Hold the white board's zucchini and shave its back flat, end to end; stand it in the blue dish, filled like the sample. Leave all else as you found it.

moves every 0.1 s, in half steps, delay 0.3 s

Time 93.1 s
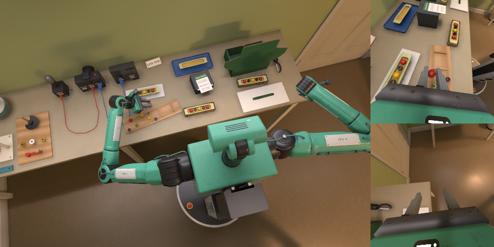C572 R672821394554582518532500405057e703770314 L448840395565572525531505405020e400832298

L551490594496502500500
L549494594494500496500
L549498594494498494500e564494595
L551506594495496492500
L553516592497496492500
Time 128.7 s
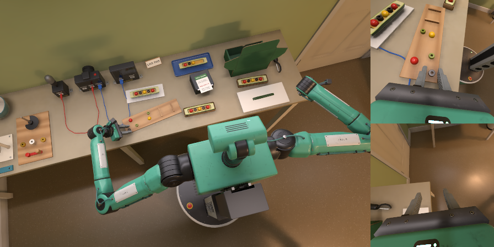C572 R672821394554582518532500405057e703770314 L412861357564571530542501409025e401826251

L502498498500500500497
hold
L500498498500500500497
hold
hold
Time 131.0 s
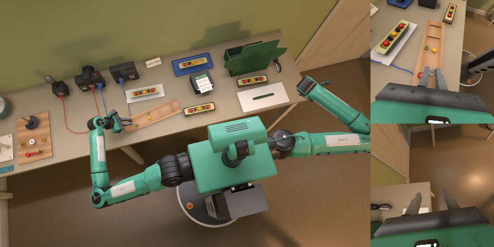C572 R672821394554582518532500405057e703770314 L419847370566569529539501408017e394821265

L565478585504508502500e520532605
L567482583502506502500e524530604
L571484583502506504500e528524606
L572486581502508504500e534520604
L572486579502508504500
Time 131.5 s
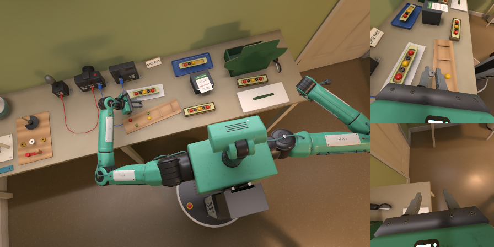C572 R672821394554582518532500405057e703770314 L435841394569568527532504405017e398830293

L572490581502506504500
L570490581502504504500
L569492583502502500500
L565492585502502498500
L561492588502502496500
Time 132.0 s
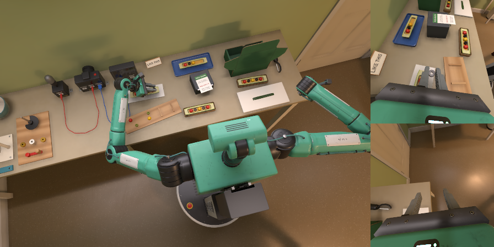C572 R672821394554582518532500405057e703770314 L455838418568570523525507403017e409833321

L559492590502500496500
L561496590502498494500e568488581
L561498590501496492500
L565506585499496492500
L568514579500498494500
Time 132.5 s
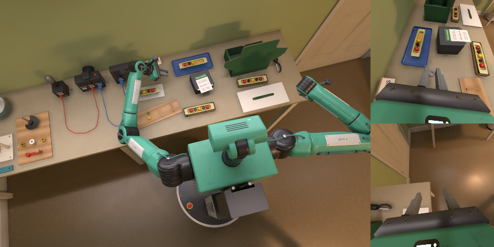C572 R673821394554582518532500405057e703770314 L473836442570568522524506403017e425829345

L577524568498498498500
L583532556496498500500
L585542540494498504500
L584550526495498508500
L569548513495498508500
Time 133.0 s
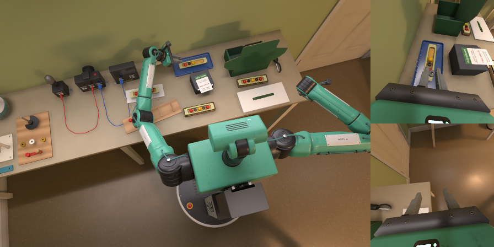C572 R673822394554582518532500405057e703770314 L494840464573565521525503403017e444823363

L550536504496500506500
L526522500
L510510499
L500502498
hold
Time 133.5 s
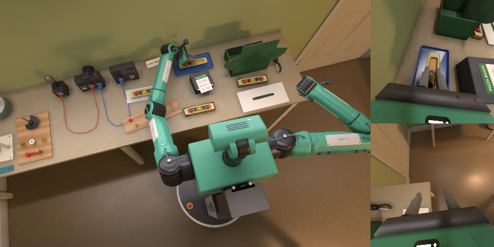C572 R673822394554582518532500405057e703770314 L513852470569571518525500403017e457821369

hold
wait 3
L498496496
L496496496
hold
hold
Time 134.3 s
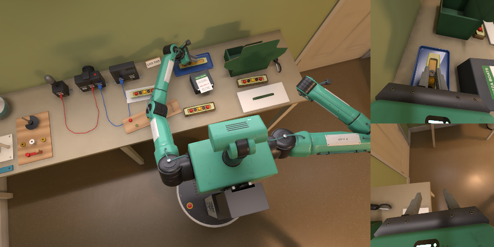C572 R673821394554582518532500405057e703770314 L513853470569571518525500403017e457821369

hold
L504502498
L508510497
L512520499
L514524499e525506506
L510516497498500502500e520502504
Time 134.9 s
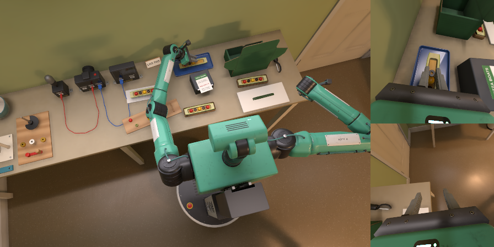C572 R673821394554582518532500405057e703770314 L514854470569571518525500403017e458822369

L502506498
hold
hold
hold
L500498496502500500516
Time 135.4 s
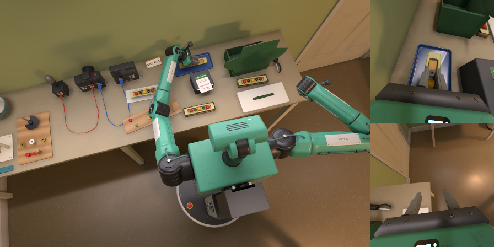C572 R673821394554582518532500405057e703770314 L516858470568571517525500403017e461823369

hold
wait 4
L498496498
L498488498
L498478496
L489464493
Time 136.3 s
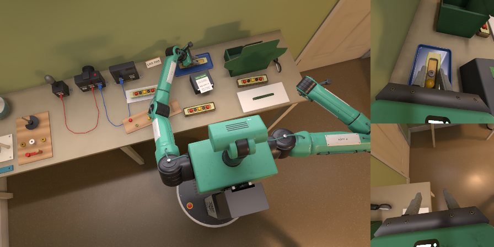C572 R673821394554582518532500405057e703770314 L516858470568571518525500403033e460823369

L475452488498500500500
L452446478
L431448465498500500500
L416450456498500500500
L412450451498500502500e438504471
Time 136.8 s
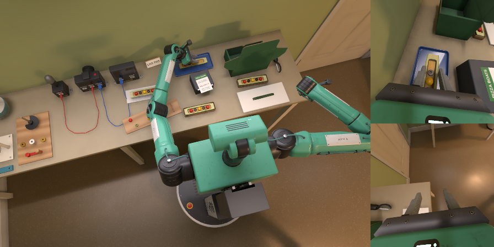C572 R673822394554582518532500405057e703770314 L512849469568571517525500403033e454821368

L411456445498500504500
L415466438498500504500
L416474428500500506500
L424482420503500508500
L427490413505500510500
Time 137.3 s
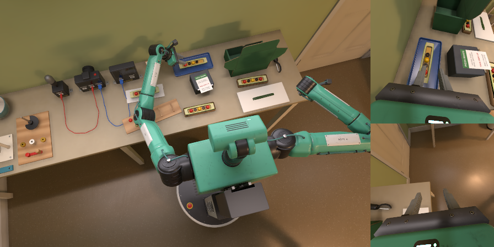C572 R673821394554582518532500405057e703770314 L489837456566573517526499403033e434823357

L433498409505500508500e438520425
L435502407502500506500e442520418
L435504409502500504500e443516414
L433504411502498498500
L429502415499496492500
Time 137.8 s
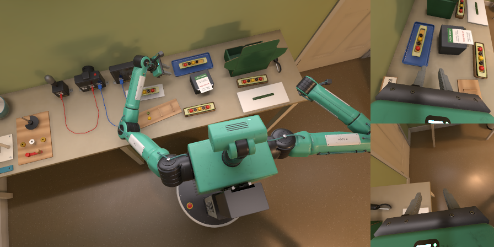C572 R673821394554582518532500405057e703769314 L469834434560577520527504404033e415828336

L422502420499496490500
L418502424497496488500
L418506426497494488500
L420512428497494490500
L422520428497494492500e477488410
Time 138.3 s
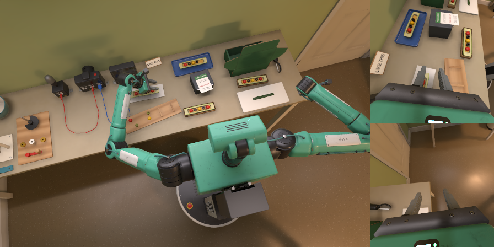C572 R672821394554582518532500405057e703770314 L450835411562575523530504405033e401828310

L424524426498494494500e481486409
L428530423498494496500
L430536421500494498500
L434540423500494502500
L440542428500494502500
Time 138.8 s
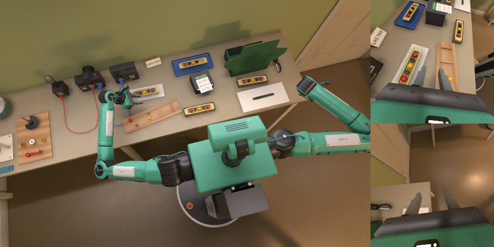C572 R672821394554582518532500405057e703770314 L428840391567570526536500407033e394823284

L451538440498494502500e501484440
L465532457498496502500
L482520477
L493508490
hold
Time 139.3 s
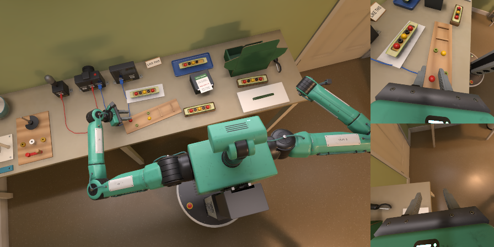C572 R672821394554582518532500405057e703770314 L412850372564571529542500409033e393818264

hold
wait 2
L502500498
L504500500
hold
hold
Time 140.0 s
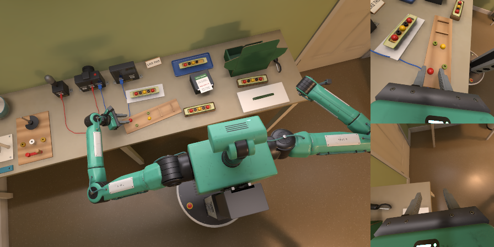C572 R672821394554582518532500405057e703770314 L410852370564571529542500409033e393817263

hold
L502502500
L506508502
L512522505
L517532507502500500500
L512532505
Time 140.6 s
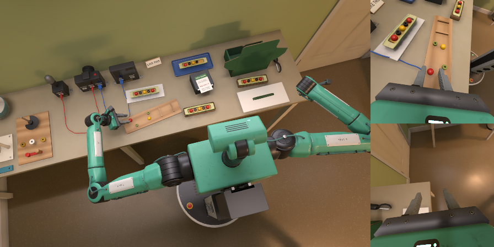C572 R672821394554582518532500405057e703770314 L410853371564571529542500409033e393818263

L508528501
L504518500
L502508500
hold
hold
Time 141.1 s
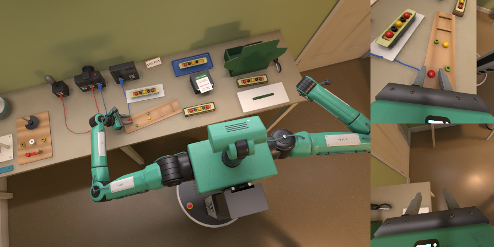C572 R672821394554582518532500405057e703770314 L413861372564571530542500409033e395823264

L500498498500500500497
hold
L502498498500500500497
hold
L500498498500500500497
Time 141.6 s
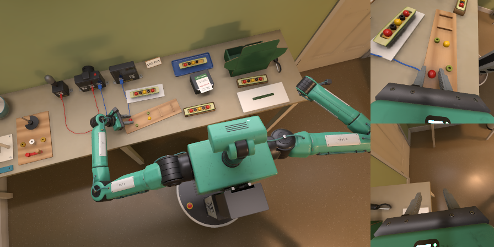C572 R672821394554582518532500405057e703770314 L413862373564571530542500409030e395823265

hold
L500498498500500500497
hold
L502498498500500500497
hold
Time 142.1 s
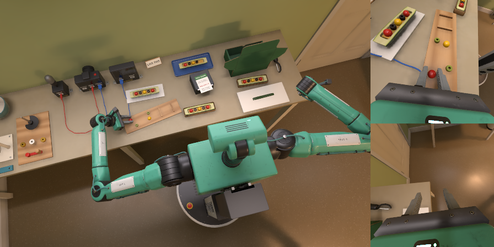C572 R672821394554582518532500405057e703770314 L413862372564571530542500409022e395823265

L500498498500500500497
hold
L500500498502500500497
hold
L502498498500500500500
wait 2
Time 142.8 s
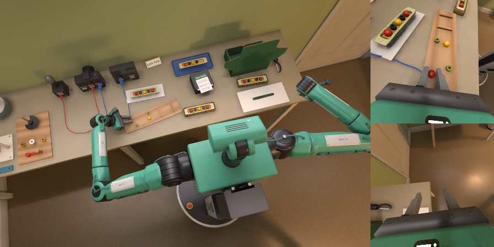C572 R672821394554582518532500405057e703770314 L413862372564570530542501409020e395823264

L500490498
L500480498
L502460500
L506444506500502500500
L520444521502504502500
